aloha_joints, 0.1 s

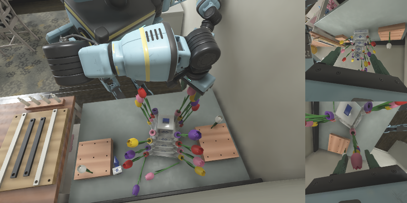R joints 145 17 -110 76 -53 83 148, 539 -66 410, -2 12 -99, -100 8 3, 52. L joints 103 88 -84 131 129 -47 -56, 372 228 307, 14 -81 -57, 99 17 1, 90. Torso joints 433. Base. Camera 666 -377 853, -39 36 -85, 72 69 -3
[1.800, 1.532, -1.461, 2.283, 2.255, -0.819, -0.976, 0.82, 2.536, 0.298, -1.926, 1.335, -0.931, 1.455, 2.582, 0.47, 0.433, 0.000, 0.000, 0.000]

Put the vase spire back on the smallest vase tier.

[1.800, 1.532, -1.461, 2.283, 2.255, -0.818, -0.977, 0.82, 2.562, 0.292, -1.908, 1.292, -0.911, 1.506, 2.563, 0.47, 0.433, 0.000, 0.000, 0.000]
